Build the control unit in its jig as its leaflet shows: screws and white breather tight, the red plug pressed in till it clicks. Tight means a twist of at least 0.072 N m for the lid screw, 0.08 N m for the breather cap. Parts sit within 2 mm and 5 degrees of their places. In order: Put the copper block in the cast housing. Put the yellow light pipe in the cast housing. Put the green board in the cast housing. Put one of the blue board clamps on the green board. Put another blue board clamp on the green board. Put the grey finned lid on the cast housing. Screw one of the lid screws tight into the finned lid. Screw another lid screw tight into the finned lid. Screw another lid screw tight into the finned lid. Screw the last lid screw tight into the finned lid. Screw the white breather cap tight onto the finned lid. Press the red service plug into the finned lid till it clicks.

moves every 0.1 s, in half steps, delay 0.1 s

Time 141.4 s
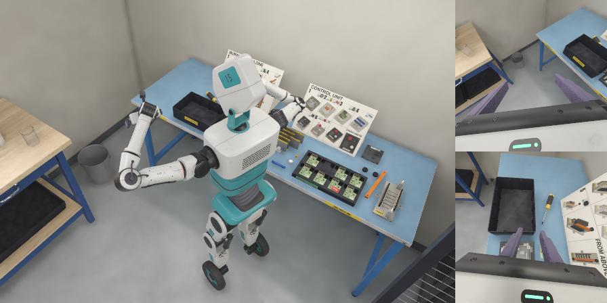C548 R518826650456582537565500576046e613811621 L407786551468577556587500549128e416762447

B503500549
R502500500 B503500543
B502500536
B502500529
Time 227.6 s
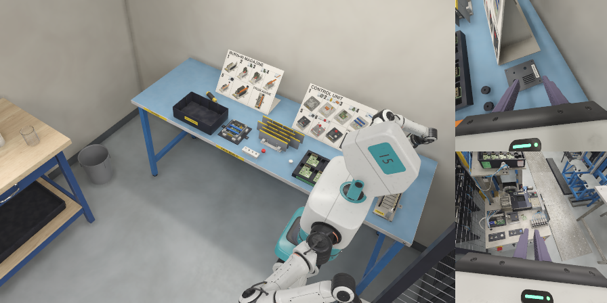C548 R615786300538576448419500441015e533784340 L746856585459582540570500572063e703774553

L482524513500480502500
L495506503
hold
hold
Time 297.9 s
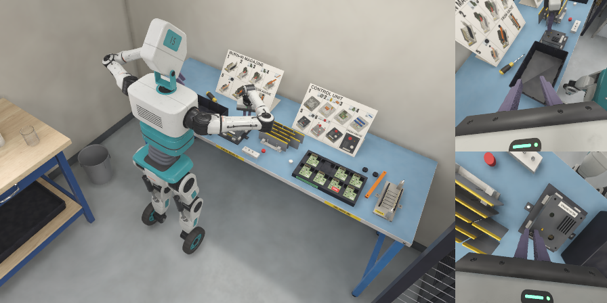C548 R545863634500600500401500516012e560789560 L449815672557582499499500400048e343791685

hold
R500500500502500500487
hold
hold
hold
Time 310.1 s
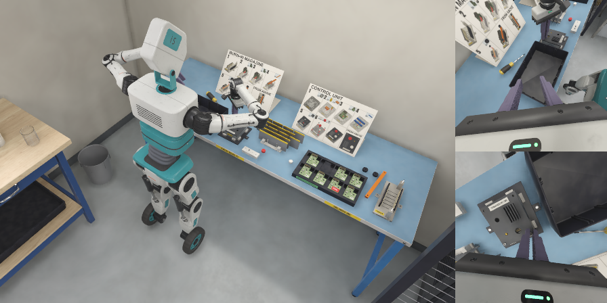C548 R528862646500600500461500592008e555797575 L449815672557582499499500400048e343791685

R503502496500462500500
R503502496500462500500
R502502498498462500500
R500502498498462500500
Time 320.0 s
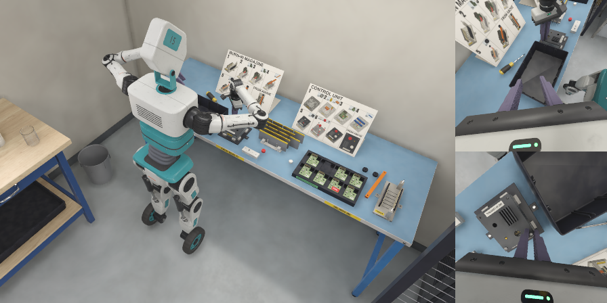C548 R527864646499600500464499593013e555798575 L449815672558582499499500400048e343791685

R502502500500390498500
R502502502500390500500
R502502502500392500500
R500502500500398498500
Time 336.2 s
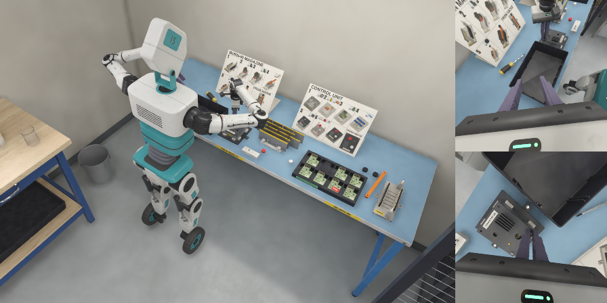C548 R527864646500600500512500599008e555798576 L449815672557582499499500400048e343791685

R500500500500608500500
R500500500500610500500
R500500498500610500500
R500500498500608500500
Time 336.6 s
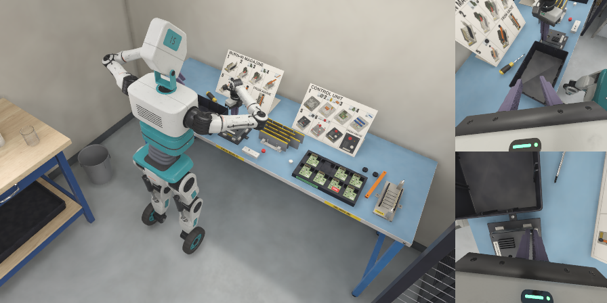C548 R527864646500600500582500558008e554800576 L449815672557582499499500400048e343791685

R500500500500608500500
R500500500500610500500
R500500500500610500500
R500500500500608500500
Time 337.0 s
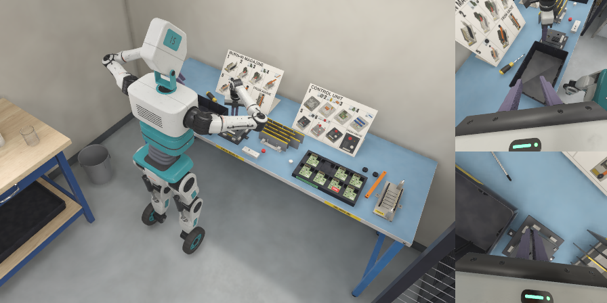C548 R528864646500600500598500478008e554803576 L449815672557582499499500400048e343791685

R500500500500608500500
R498500500500610500500
R498500500500610500500
R498500500500608500500
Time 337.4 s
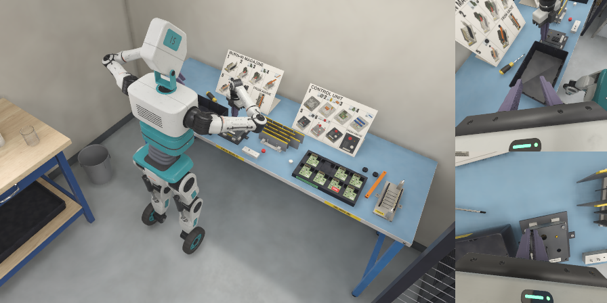C548 R528864646500600500549500413008e553805576 L449815672557582499499500400048e343791685

R498500500500608500500
R498500500500608500500e498508500
R500500500500610500500
R500500500502584500514
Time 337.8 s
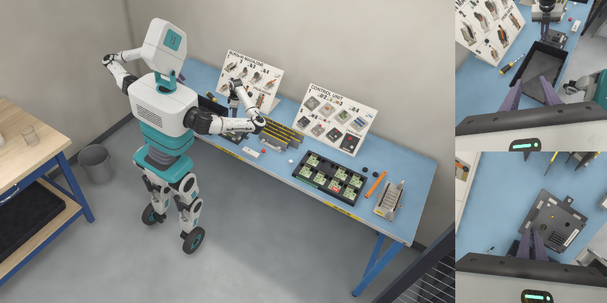C548 R528864646500600500469500405008e552808576 L449815672557582499499500400048e343791685

R500500500502540500505
hold
hold
hold
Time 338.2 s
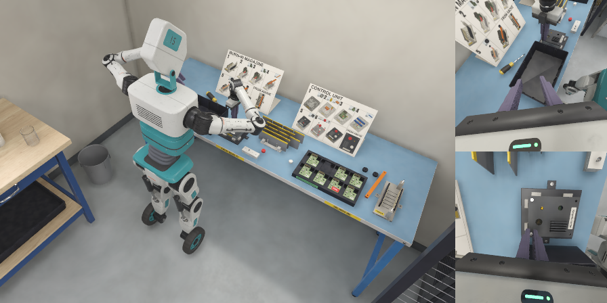C548 R527864646500600501435501424013e552809576 L449815672557582499499500400048e343791685

hold
R500502500500474500500
R500500500500430500500
R502500498498402500500
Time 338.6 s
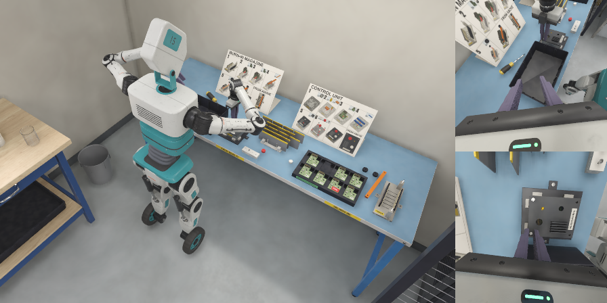C548 R527864646500600501441501419013e552809575 L449815672558582499499500400048e343791685

R502500500498392500500
R500500500500390500500
R498500500502390500500
R498500500500392500500
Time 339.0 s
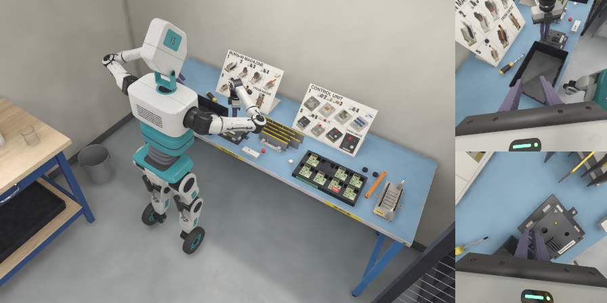C548 R528864646500600500516500401013e553806576 L449815672557582499499500400048e343791685

R500500500500392500500
R502500502500390500500
R500500500500390500500
R500500500500392500500
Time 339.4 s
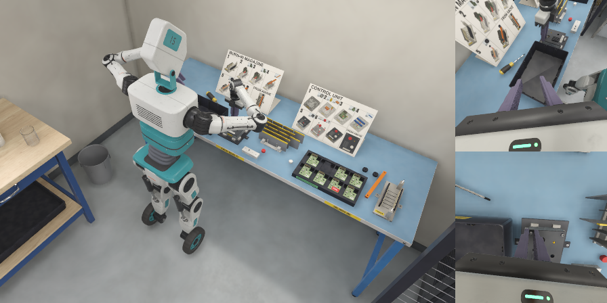C548 R528864646500600500584500446013e554803576 L449815672557582499499500400048e343791685

R500500500500392500500
R500500500500390500500
R500500498500390500500
R500500500500392500500
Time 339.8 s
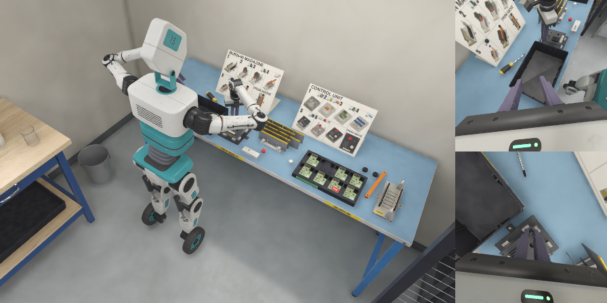C548 R527864646500600500596500526013e554801576 L449815672557582499499500400048e343791685

R500500500500392500500
R500500500500392500500
R500500500500390500500
R500500500500390500500
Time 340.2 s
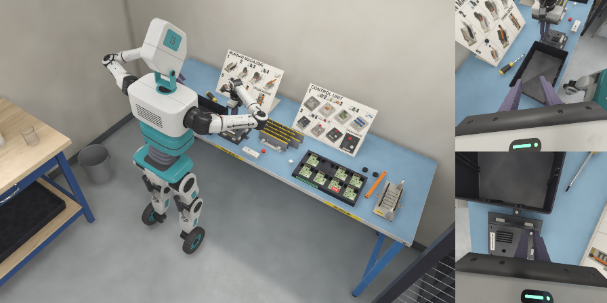C548 R527864646500600500546500589013e555799575 L449815672557582499499500400048e343791685

R500498500500392500500
R500498500500392500500
R500500500500390500500
R500500500500390500500
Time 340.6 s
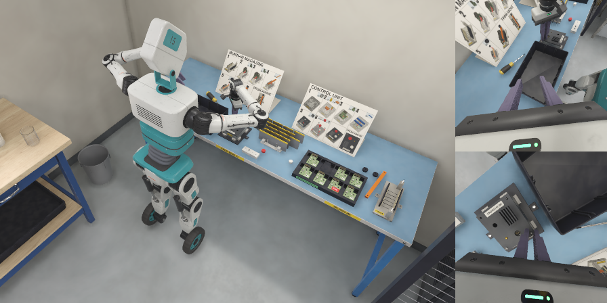C548 R527863646500600501465499593013e555797575 L449815672557582499499500400048e343791685

R500500500500392498500
R500500500500392498500
R500500500498390500500
R502500500498416500500
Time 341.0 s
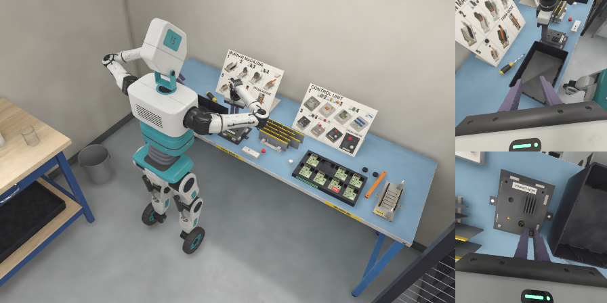C548 R527864646500600501407500536013e555796575 L449815672557582499499500400048e343791685

R500500500500460500500
hold
hold
hold
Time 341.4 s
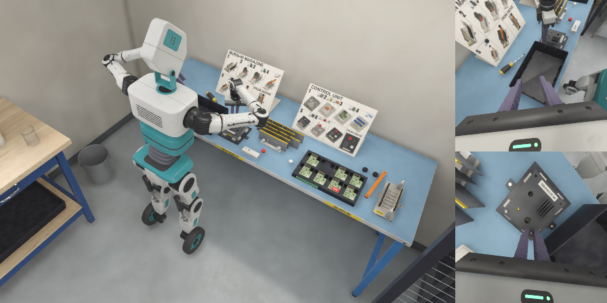C548 R527863646500600500400500498013e555795576 L449815672557582499499500400048e343791685

R500500500500500500487
hold
hold
hold
hold
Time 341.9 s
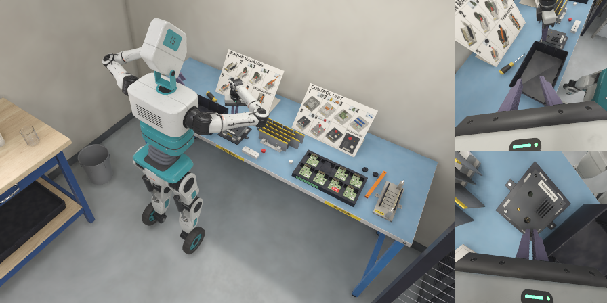C548 R527863646500600500400500498007e555795576 L449815672557582499499500400048e343791685

hold
R500500500500526500500
R500500500500570500500
R500500500500600500500e500500500
R500500500500608500500
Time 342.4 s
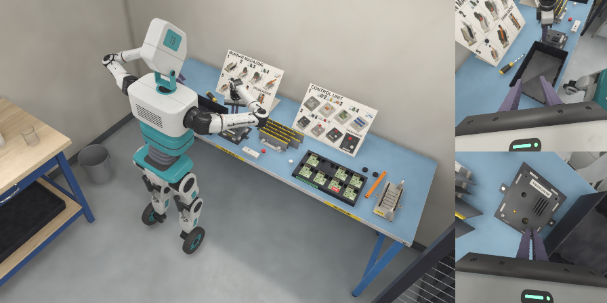C548 R527863646500600500403500523007e555796576 L449815672557582499499500400048e343791685

R500500500500608500500
R500500500500608500500
R500500500500610500500
R500500500500610500500
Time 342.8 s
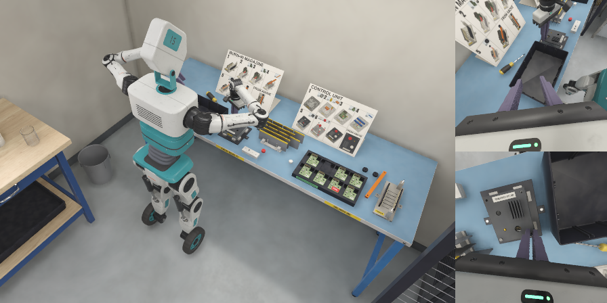C548 R527863646500600500451500587007e555796576 L449815672557582499499500400048e343791685

R500500500500608500500
R500500500502608500500
R500500498502610500500
R500502498500610500500
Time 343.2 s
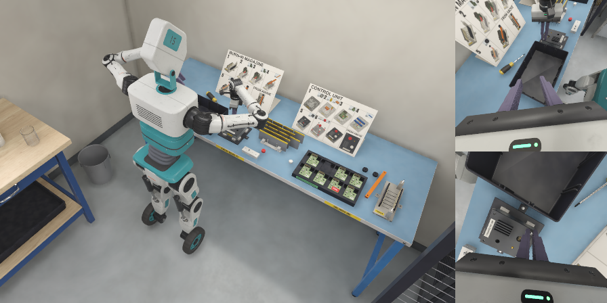C548 R527863646500600500532500595007e555799576 L449815672557582499499500400048e343791685

R500502498500608502500
R500502498500608502500
R500502498500610500500
R500502498500610500500
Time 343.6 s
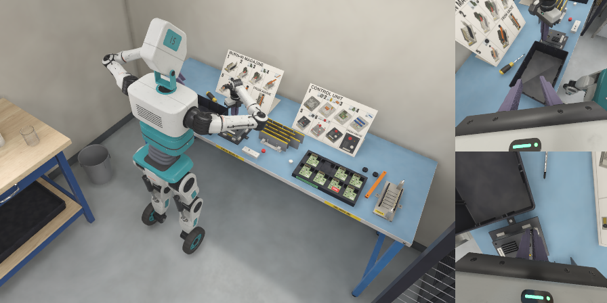C548 R527863646500600501592500540007e554801575 L449815672558582499499500400048e343791685

R500502498500608500500
R500502498498608500500
R500502498498610502500e498504502
R500502498500610502500
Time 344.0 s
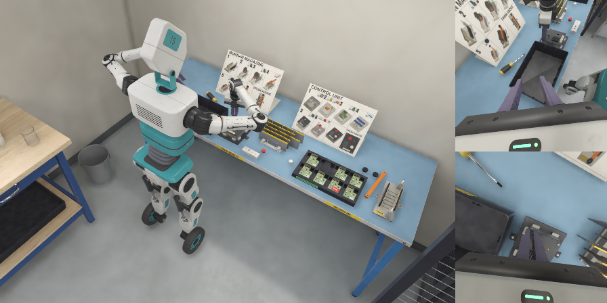C548 R528863646500600500586500449007e554803576 L449815672557582499499500400048e343791685

R500502500500610500500
R500502500500610500500
R500502500500610500500
R500502500500610500500
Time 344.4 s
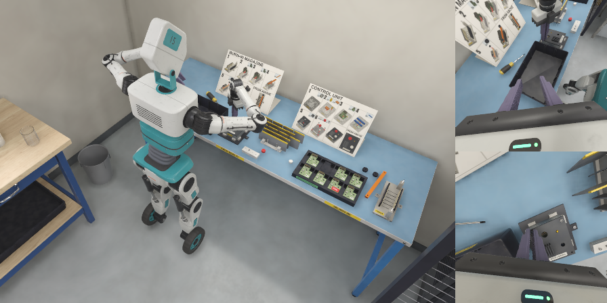C548 R528863646500600500530500405007e553805575 L449815672558582499499500400048e343791685

R498502500500608500500
R498502500500608500500
R498502500500584500500
R500502500500542500500
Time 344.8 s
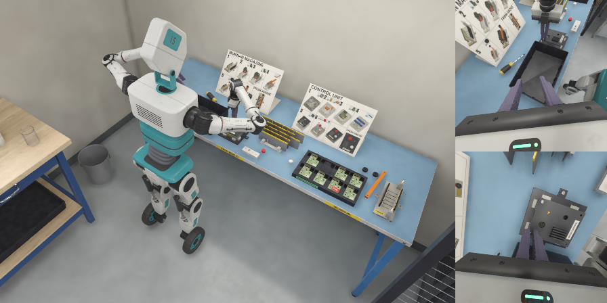C548 R528863646500600501450501413008e552808575 L449815672557582499499500400048e343791685

hold
hold
R500502500500498500514
R500502500500498500506
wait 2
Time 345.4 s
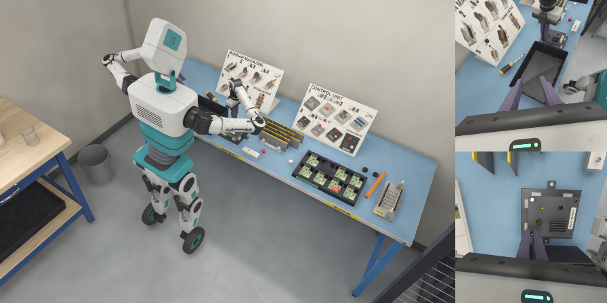C548 R528863646500600501435501424007e552809576 L449815672558582499499500400048e343791685

hold
R500500500500500500500
hold
hold
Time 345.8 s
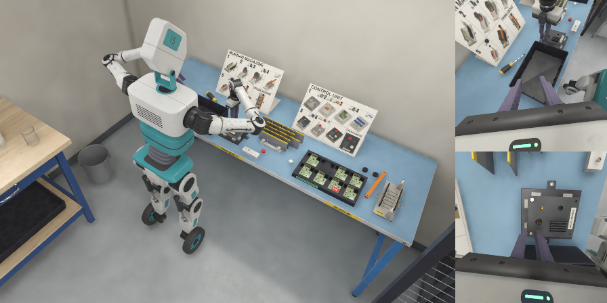C548 R527864646500600500435500424021e552809575 L449815672557582499499500400048e343791685

hold
hold
R500484500500498500500
R503466496500488500500
R508458479500456500500
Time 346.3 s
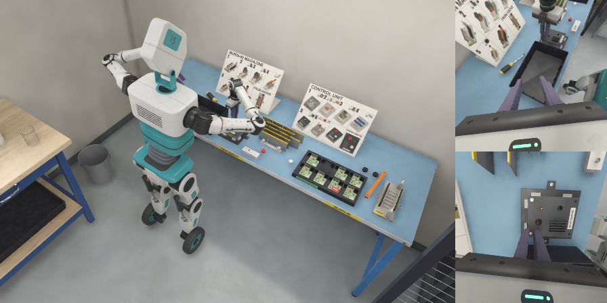C548 R527862646500600500435500424013e552809576 L449815672557582499499500400048e343791685

R515462460500424500500e527454462
R519474447500410500500e530452444
R521486439498408500512e523472437
R521492437498408500500
